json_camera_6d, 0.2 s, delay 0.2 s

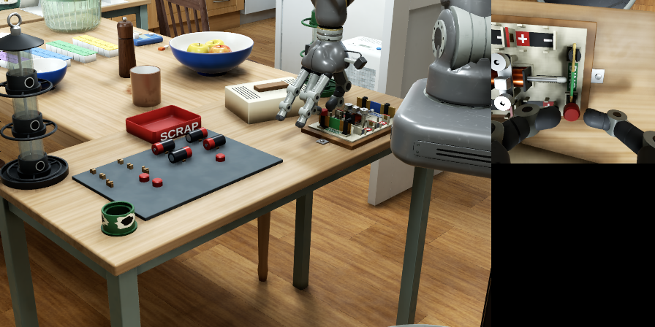R 186 -124 1669, -3 92 39, -71 25 -66, 26, tips 0 -26 157, 30 118 162, 0 22 159, -30 118 163. Base. Camera 1403, 1 -91 -42
{"arm": {"position": [0.186, -0.124, 1.669], "rotation": [0.705, 0.298, -0.644, -0.709, 0.254, -0.658], "gripper": 0.026, "thumb": [0.000, -0.026, 0.157], "index": [0.030, 0.118, 0.162], "middle": [0.000, 0.022, 0.159], "ring": [-0.030, 0.118, 0.163]}, "base": [0.000, 0.000, 0.000]}

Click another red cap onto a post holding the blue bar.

{"arm": {"position": [0.186, -0.127, 1.668], "rotation": [0.705, 0.298, -0.644, -0.709, 0.254, -0.658], "gripper": 0.031, "thumb": [0.000, -0.029, 0.157], "index": [0.030, 0.123, 0.158], "middle": [0.000, 0.026, 0.160], "ring": [-0.030, 0.124, 0.157]}, "base": [0.000, 0.000, 0.000]}
